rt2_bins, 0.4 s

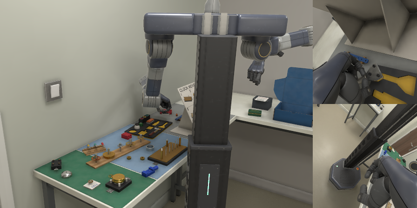R 346 -327 301, 0 0 -100, -88 47 0, 8, tips 17 31 107, 18 63 108, 6 43 74, -10 41 66, -22 39 60. L 528 176 70, 1 0 -100, -35 94 0, 0, tips 17 -35 105, 19 -57 108, 6 -45 62, -10 -43 56, -22 -42 51. Base. Camera -1199 204 666, 95 1 -30, 2 -100 2

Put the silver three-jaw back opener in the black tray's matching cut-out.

0 128 128 128 128 128 128 235 128 128 128 128 128 128 128 128 128 128 128 128 128 128 128 111 127 130 128 127 71 255 128 128 128 128 128 128 128 128 128 128 128 128 128 128 128 128 128 128
